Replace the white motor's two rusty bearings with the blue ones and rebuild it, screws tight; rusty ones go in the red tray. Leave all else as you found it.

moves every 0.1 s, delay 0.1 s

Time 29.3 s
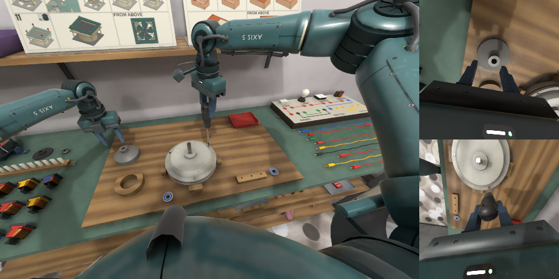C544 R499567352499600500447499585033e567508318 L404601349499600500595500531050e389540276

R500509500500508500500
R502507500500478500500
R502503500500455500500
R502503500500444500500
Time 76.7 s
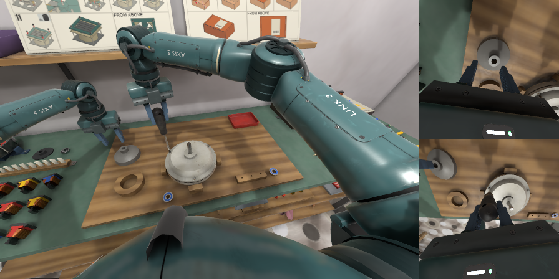C544 R459569344499600500588501547033e530521318 L404601349499600500595500531050e389540276

R500492500500523500500e499492498
R501496500500545500500e500492498
R501500500500555500500
R501500500500558500500
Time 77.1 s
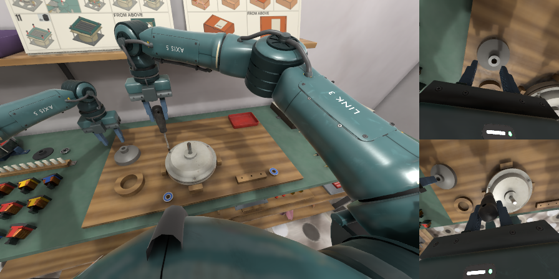C544 R459567344500600500599500516033e530518317 L404601349499600500595500531050e389540276

R501500499500557500500
R501499499500557500500
R501500499500558500500
R501500500500558500500
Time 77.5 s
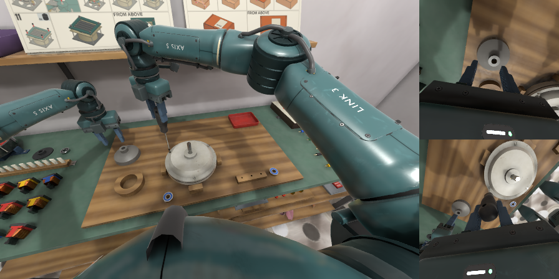C544 R460567344500600499577500436033e530517317 L404601349500600500595500531050e389540276

R500499500500558500500
R500499499500557500500e500492498
R500500498500557500500
R500500499500557500500
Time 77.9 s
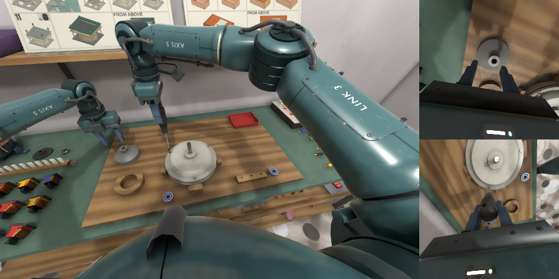C544 R460567344500600499501499400033e530515316 L404601349500600500595500531050e389540276

R499500500500558500500
R499500499500557500500
R499500499500558500500
R499499500500557499500
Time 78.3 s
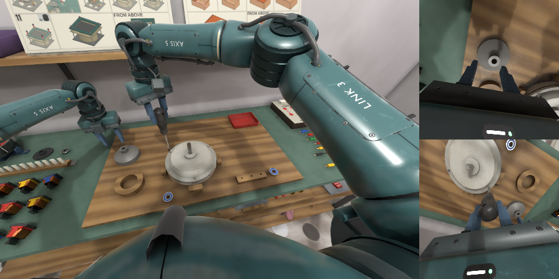C544 R460567343499600499425499433033e530513316 L404601349499600500595500531050e389540276

R499499500500558499500e496492495
R499500500500558500500
R499500500500557500500
R499500500500557500500
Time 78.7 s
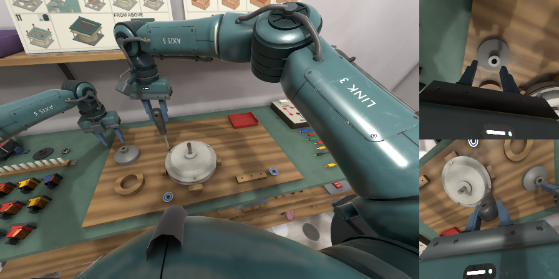C544 R459567343499600499401499513033e529510314 L404601349500600500595500531050e389540276

R499500501500557500500
R500500501500553499500
R500505500500533500500
R500510500500509500500
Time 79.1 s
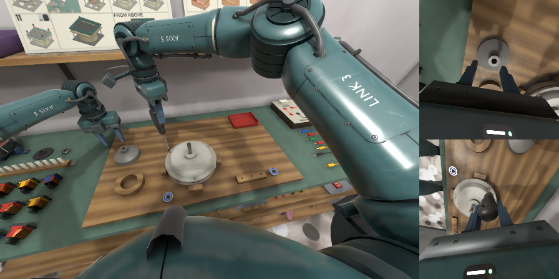C544 R459567344500600499443500582033e528508313 L404601349499600500595500531050e389540276

R501508500500478500500
R501503500500455500500
R501503499500444500500e502505503
R501503500500442500500
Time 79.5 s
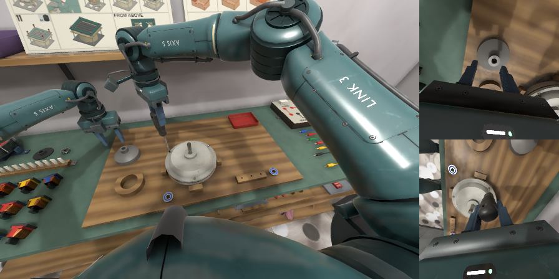C544 R459570344499600500426500567033e528509314 L404601349499600500595500531050e389540276

R501503500500441500500
R501503500500441500500
R501503500500441500500
R501503501500441500500
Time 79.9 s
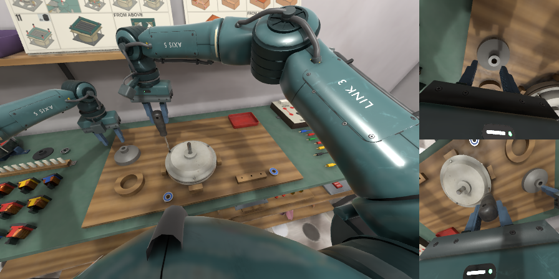C544 R459569343499600499401499488033e529511315 L404601349499600500595500531050e389540276

R501503501500441500500
R501503501500441500500
R501503501500442500500
R501503502500441500500
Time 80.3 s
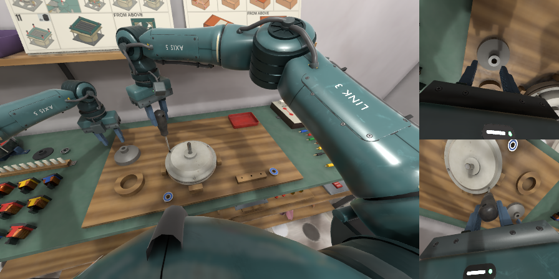C544 R460569343500600499444499417033e530514316 L404601349499600500595500531050e389540276

R501503502500441500500
R500503502500441500500
R500503501500442500500
R499503501500441500500
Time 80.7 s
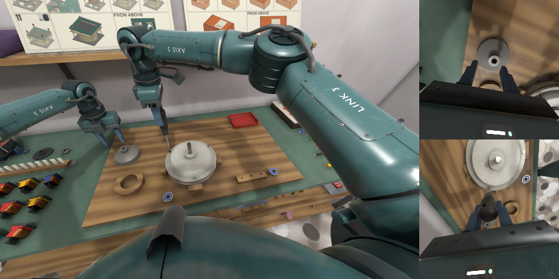C544 R460569344500600499526500403033e531517317 L404601349499600500595500531050e389540276

R499503501500441500500e500502500
R499503501500441500500
R499503501500441500500
R499502501500441500500
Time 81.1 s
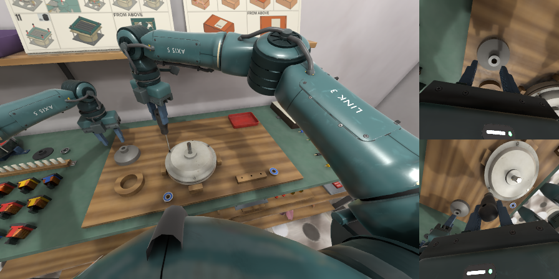C544 R460569344500600500590500456033e530518318 L404601349499600500595500531050e389540276

R499502500500441500500
R499502500500441500500
R499502500500441500500
R499502500499445500500
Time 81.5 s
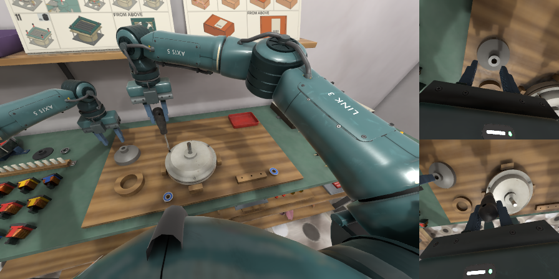C544 R459569344499600500592501539033e530520318 L404601349499600500595500531050e389540276

R499502500500466500500
R499502500500486500500
R500502500
hold
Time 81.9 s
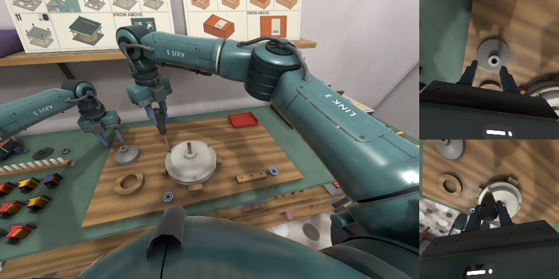C544 R459569344499600499560501580033e530521318 L404601349499600500595500531050e389540276

hold
R500497500
R500491500500503500500
R500485500500517500500
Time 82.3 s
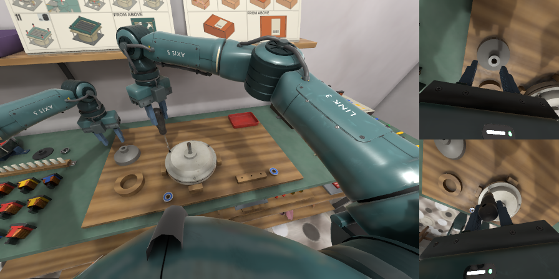C544 R459569344499600499559501580033e530521318 L404601349499600500595500531050e389540276

R501483500500533500500
R503484498500546500500
R505486496500552500500
R509492491500555500500
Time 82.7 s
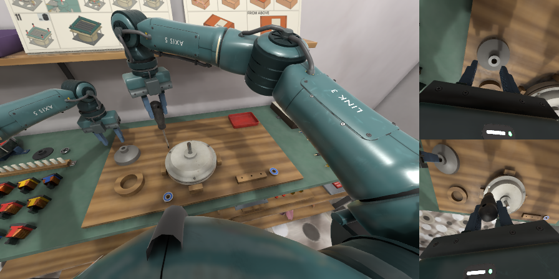C544 R460562344499600499588501547033e530517317 L404601349500600500595500531050e389540276

R513497487500556500500e519488503
R515500486499557500500
R515500485499556500500
R514500485500556500500
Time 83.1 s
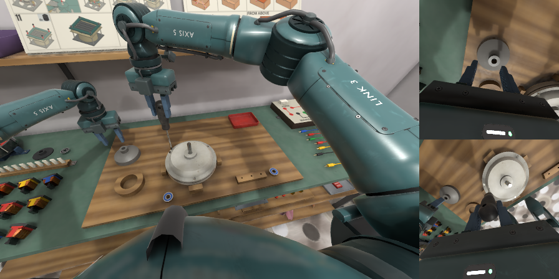C544 R465561339499600500594500467033e537513318 L404601349500600500595500531050e389540276

R514499485500557500500
R514499484499557500500e517486497
R514500485499556500500e516484496
R513500485500556500500
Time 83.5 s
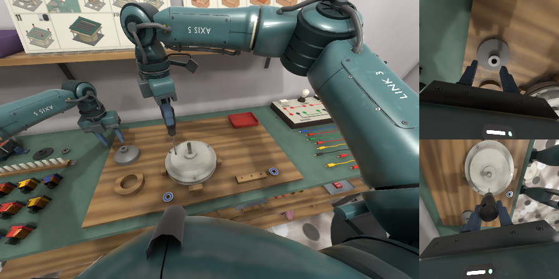C544 R471560332499600499539500408033e545508318 L404601349500600500595500531050e389540276

R512500484500556500500
R513500484500557499500
R513499485500557499500
R512499485499557500500e511481489
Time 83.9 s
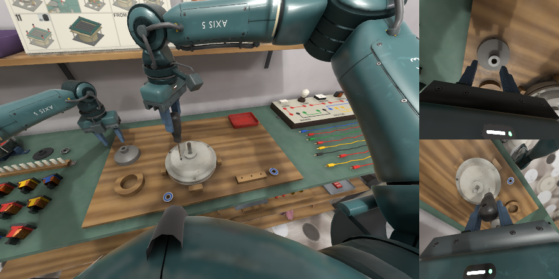C544 R476561326500600500458499409033e552502316 L404601349500600500595500531050e389540276

R512500485499556500500
R512500485500556500500
R512499485500556500500
R512499485499556500500
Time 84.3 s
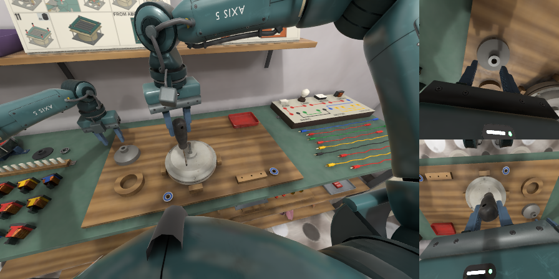C544 R482560319499600499404499471033e556493311 L404601349500600500595500531050e389540276

R511501486499555499500e504478483
R508505491500549499500
R504508495500540499500
R501506498500523500500
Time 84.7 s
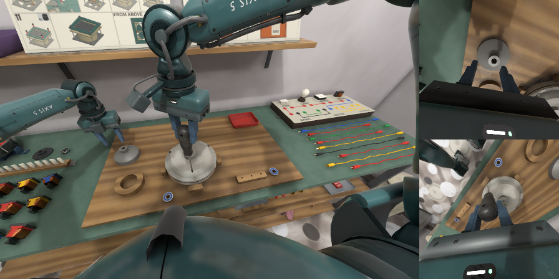C544 R486561314499600499413500548033e559485304 L404601349500600500595500531050e389540276

R501502500500508500500
hold
hold
R499499500500500500500
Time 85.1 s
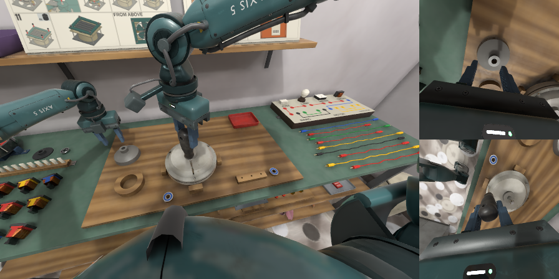C544 R487563313499600499424500566033e558483303 L404601349499600500595500531050e389540276

hold
R500500500
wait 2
R500506500
R500512501
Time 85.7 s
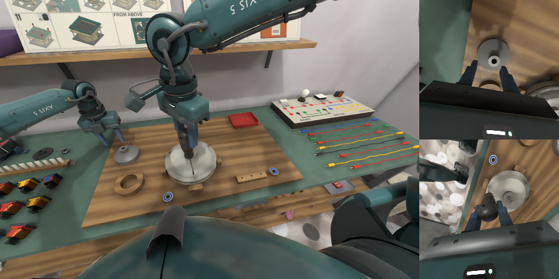C544 R487563313499600499425500566033e558483303 L404601349499600500595500531050e389540276

R500514501
R500513500
R500511499
R500509500
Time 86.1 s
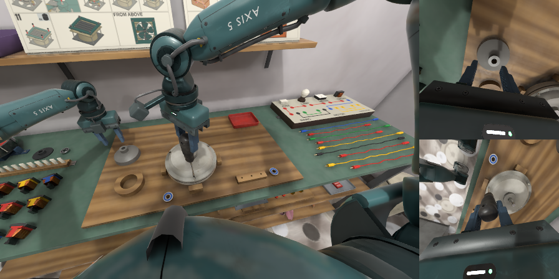C544 R487568314500600499425500566033e557485305 L404601349499600500595500531050e389540276

R500505500
hold
hold
R501504500500476500500
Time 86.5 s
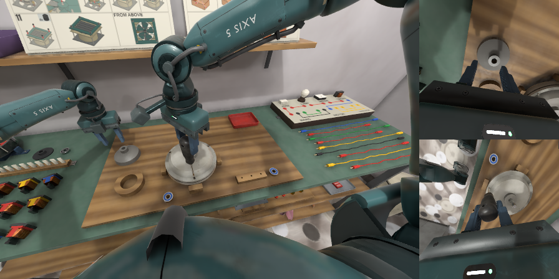C544 R487570314500600499425500566033e556486305 L404601349499600500595500531050e389540276

R501504500500452500500
R501504500500443501500
R501504500500442501500
R501504500500442500500e506516511
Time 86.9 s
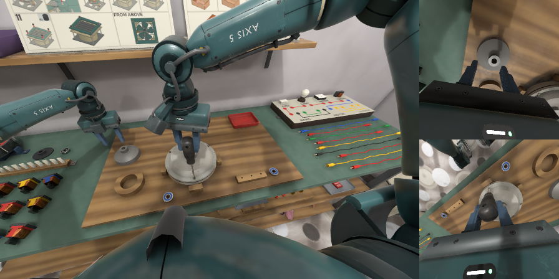C544 R487570313500600499400500506033e558491309 L404601349499600500595500531050e389540276

R501504501500442500500e505516510
R501503501500442500500e506516510
R501503501500442501500
R501503501500442501500
